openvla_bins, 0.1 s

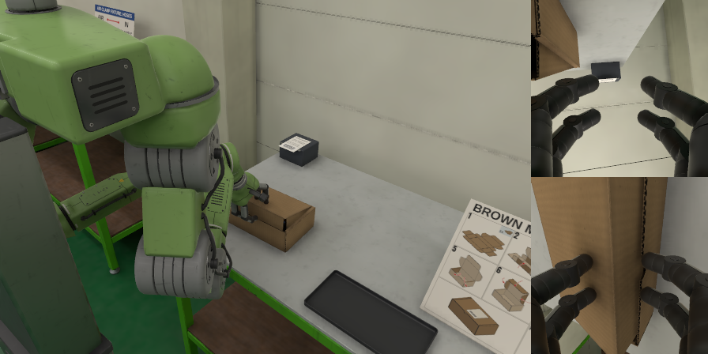R -31 90 1165, 30 52 80, -53 79 -31, 43, tips 18 -31 146, 18 28 145, -18 28 145, -18 -32 146. L -189 -5 1230, 47 -1 88, -81 -41 42, 37, tips 18 26 147, 18 -27 147, -18 -26 147, -18 27 147. Base. Camera 1614, 0 -84 -54

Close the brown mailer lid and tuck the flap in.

127 130 127 121 125 133 88 128 128 128 128 128 128 128 128 128 128 128 128 128 128 128 128 128 128 74 128 128 128 128 128 128 128 128 128 128 128 128 128 128 128
